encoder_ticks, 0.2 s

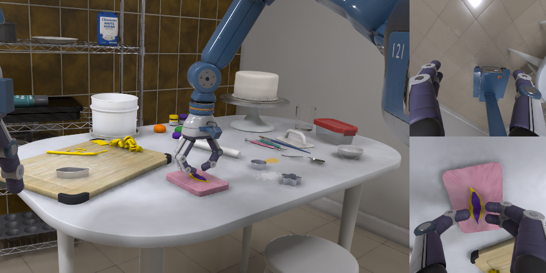R joints 131 36 105 -50 -29 -21, 482 -382 783, 1 1 -100, 78 62 1, 23, tips 0 -21 129, 12 20 131, -12 20 131. L joints 128 0 66 0 -60 90, 659 225 941, 0 0 -100, 0 -100 0, 126, tips 0 75 145, 12 -74 147, -12 -74 147. Torso joints 680. Camera 413 597 1131, 6 -97 -25, -100 -7 6
3542,2460,3243,1474,1721,1811,23,0,-21,129,12,20,131,-12,20,131,3499,2048,2803,2048,1363,3071,126,0,75,145,12,-74,147,-12,-74,147,680

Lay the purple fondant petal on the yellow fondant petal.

3612,2479,3280,1443,1673,1839,55,0,-37,136,12,41,141,-12,40,141,3500,2049,2804,2048,1364,3071,126,0,75,145,12,-74,147,-12,-74,147,680
